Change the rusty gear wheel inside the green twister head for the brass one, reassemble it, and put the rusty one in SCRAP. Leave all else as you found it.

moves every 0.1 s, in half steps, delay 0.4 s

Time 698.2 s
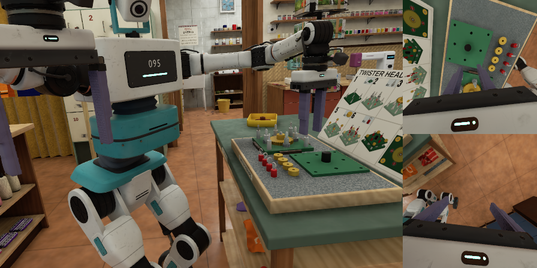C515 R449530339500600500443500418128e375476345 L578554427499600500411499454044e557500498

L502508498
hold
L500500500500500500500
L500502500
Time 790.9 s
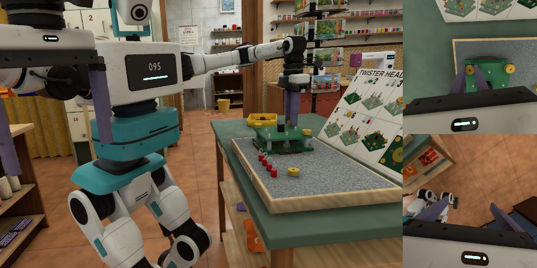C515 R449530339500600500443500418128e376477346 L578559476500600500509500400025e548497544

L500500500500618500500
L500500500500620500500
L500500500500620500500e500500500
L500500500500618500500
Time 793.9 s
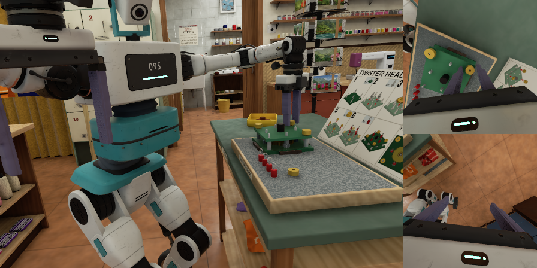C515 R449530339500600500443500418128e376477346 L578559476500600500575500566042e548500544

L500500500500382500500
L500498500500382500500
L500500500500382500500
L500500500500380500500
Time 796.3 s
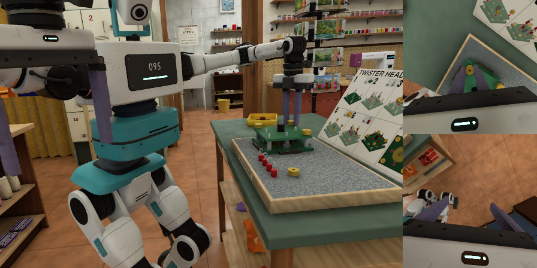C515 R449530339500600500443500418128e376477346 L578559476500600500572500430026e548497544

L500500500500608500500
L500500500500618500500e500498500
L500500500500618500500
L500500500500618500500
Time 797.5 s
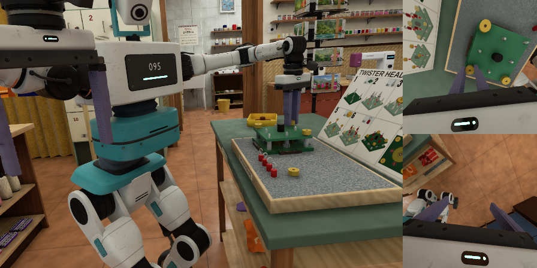C515 R449530339500600500443500418128e376478346 L578559476500600500409500458026e548498544

L500500500500618502500
L500500500500618502500
L500500500500620500500
L498500500500620500500
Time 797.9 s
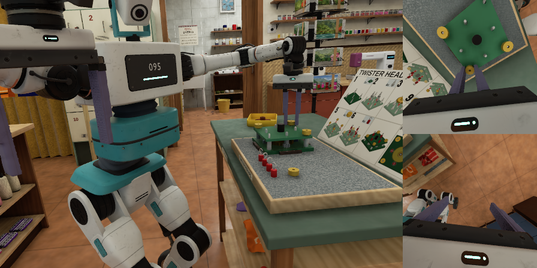C515 R449530339500600500443500418128e376478346 L578559476500600500411500546026e548499544

L498500500500618500500e500496498
L500500500500618500500
L500500500500620500500
L500500500500620500500
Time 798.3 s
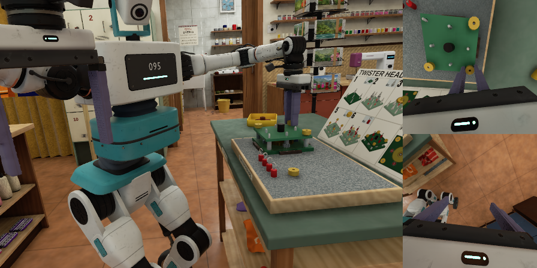C515 R449530339500600500443500418128e376477346 L578559476500600500481500598026e548499544

L500500500500592500500
L500500500500544500500
hold
hold
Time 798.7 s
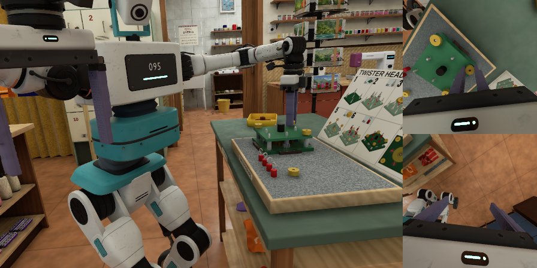C515 R449530339500600500443500418128e376477346 L578559476500600500565500576026e548499544

L500500500500500500516
hold
hold
hold
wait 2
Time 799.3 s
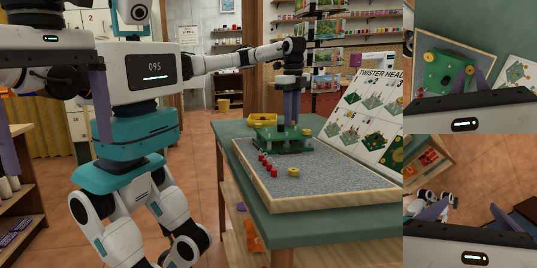C515 R449530339500600500443500418128e376477346 L578559476500600500585500553026e548500544

L500500500500492500500
L500500500500450500500e500492498
L500500500500404500500
L498500500500384500500
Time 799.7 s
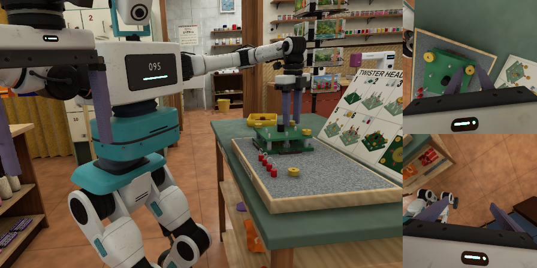C515 R449530339500600500443500418128e376477346 L578559476500600500585500553042e548500544

L500500500500382500500
L500500500500382500500
L500500500500382500500e500494498
L500500500500382500500
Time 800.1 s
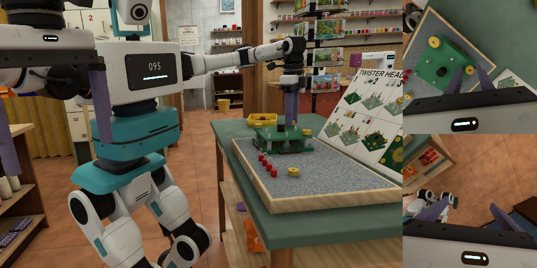C515 R449530339500600500443500418128e376477346 L578559476500600500550500586042e548499544

L500500500500380500500
L500500500500380500500
L500500500498382500500e497496504
L500500500498382500500
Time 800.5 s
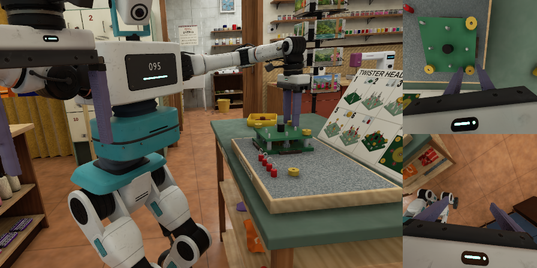C515 R449530339500600500443500418128e376477346 L578559476500600500464500593042e548499544

L500500500500382500500
L500500500500382500500
L500500500500382500500e497494504
L500500500500380500500
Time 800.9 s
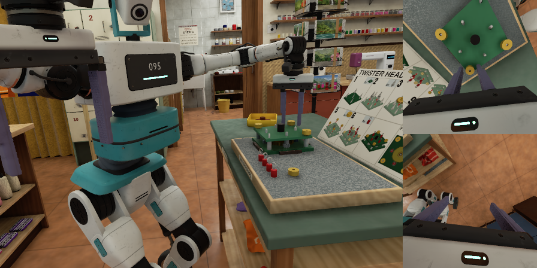C515 R449530339500600500443500418128e376477346 L578559476500600500405500530042e548498544

L500500500500380500500
L500500500500382500500
L500500500500382500500
L500500500500382500500e500494498
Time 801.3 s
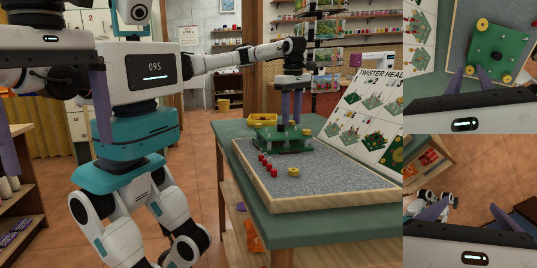C515 R449530339500600500443500418128e376477346 L578560476500600500417500444042e548498544

L500500500500382500500
L500500500500382500500
L500500502502388500460
L500500500502430500460
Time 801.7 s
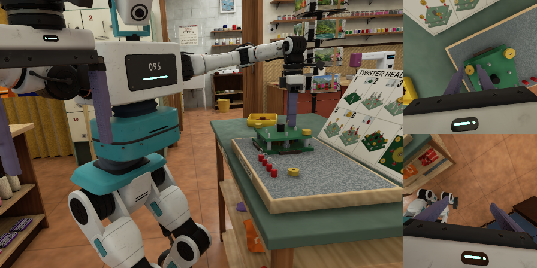C515 R449530339500600500443500418128e376477346 L578560476500600500493500400042e548498544

L500500498500476500460
L500500500500498500466
hold
hold
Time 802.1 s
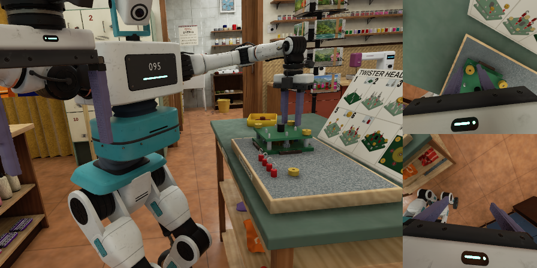C515 R449530339500600500443500418128e376477346 L578559476500600500569500427042e548498544

L500500500500508500500
L500500500500550500500e497494504
L500500500500594500500
L500500500500614500500
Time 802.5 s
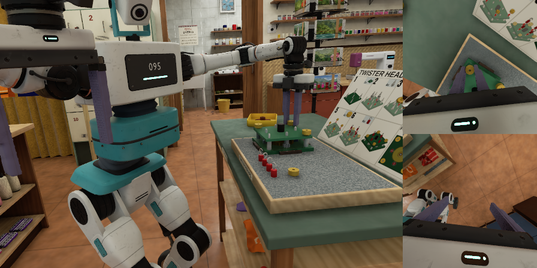C515 R449530339500600500443500418128e376477346 L578559476500600500571500430025e548498544

L500500500500618500500
L500500500500620500500
L500500500500620500500e500500500
L500500500500618500500
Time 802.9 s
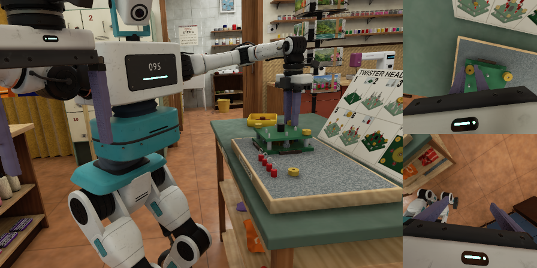C515 R449530339500600500443500418128e376478346 L578559476500600500531500405025e548497544

L500500500500618500500
L500500500500618502500
L500500500500618502500e500498500
L500500500500620502500
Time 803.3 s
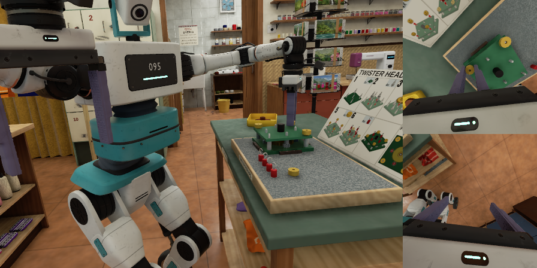C515 R449530339500600500443500418128e376477346 L578560476500600500445500417025e548498544

L500500500500620502500
L500500500500618502500
L498500500500618502500e500500500
L498500500500618502500
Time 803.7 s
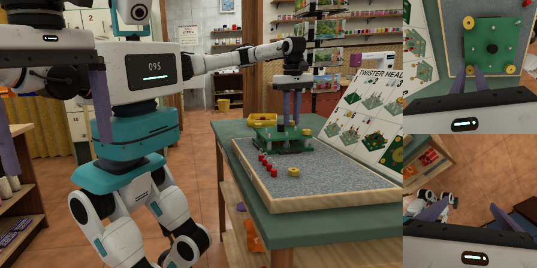C515 R449530339500600500443500418128e376477346 L578560476500600500400500491025e548498544

L498500500500620502500
L498500500500620500500e500496498
L498500500500618500500
L498500500500618500500
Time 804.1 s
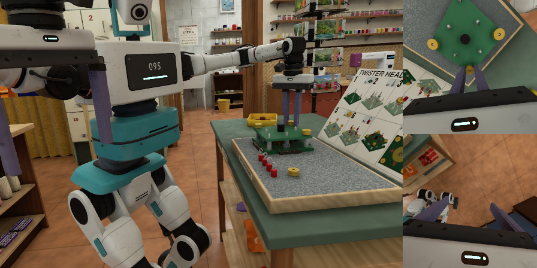C515 R449530339500600500443500418128e376477346 L578560476500600500431500572025e548499544

L498500500502620500500
L498500500502620500500
L498500500500610500500
L498500500500568500500
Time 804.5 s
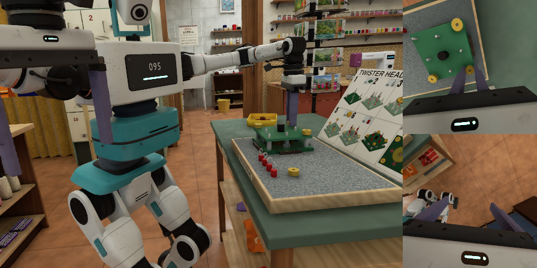C515 R449530339500600500443500418128e376477346 L578560476500600500514500599025e548499545

L500500500500524500500
hold
hold
L500500500500500500517
